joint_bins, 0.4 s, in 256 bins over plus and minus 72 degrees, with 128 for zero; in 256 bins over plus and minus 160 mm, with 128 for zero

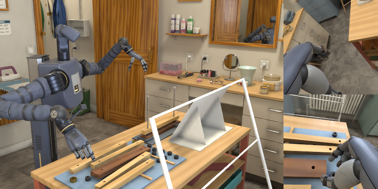R joints 107 118 -107 111 67 -50 59, 386 -598 105, 33 26 -91, 62 -78 0, 20, tips 15 23 124, 15 71 125, 6 44 74, -10 40 66, -21 39 60. L joints 14 78 27 116 81 -98 20, 417 446 278, 0 0 -100, -100 0 0, 96, tips 15 12 123, 21 -106 124, 4 -106 125, -13 -107 122, -28 -104 102. Torso joints 678. Base. Camera 760 -1720 687, -14 96 -26, 99 14 0

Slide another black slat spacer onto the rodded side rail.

128 129 114 118 129 146 123 51 128 128 128 128 128 128 128 128 128 128 128 128 128 128 128 128 128 128 128 128 128 128 255 128 128 128 128 128 128 128 128 128 128 128 128 128 128 128 127 128 128 128
